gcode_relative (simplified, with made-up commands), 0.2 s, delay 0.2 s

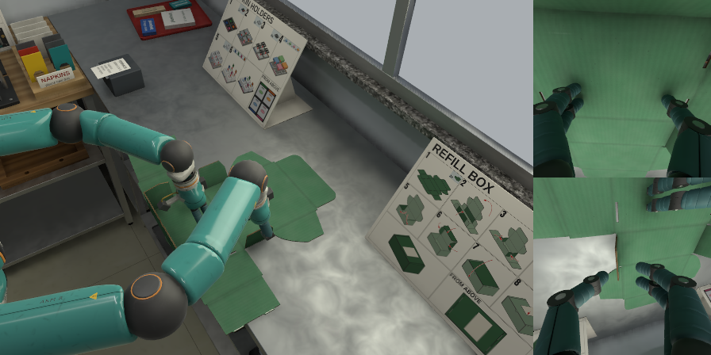R 677 -153 99, 22 23 -95, 0 97 24, 38, tips 0 -28 146, 12 27 147, -12 27 147. L 593 -11 19, 12 -2 -99, 2 100 -1, 112, tips 0 65 146, 12 -64 147, -12 -64 147. Base. Camera 333 -738 948, 37 59 -72, 84 -54 0

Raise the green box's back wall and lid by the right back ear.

T1 G91 G1 X0.0 Y0.0 Z0.0 A0.0 B0.0 C0.0 S38.1
T2 G91 G1 X0.0 Y0.0 Z0.0 A0.0 B0.0 C0.0 S97.5
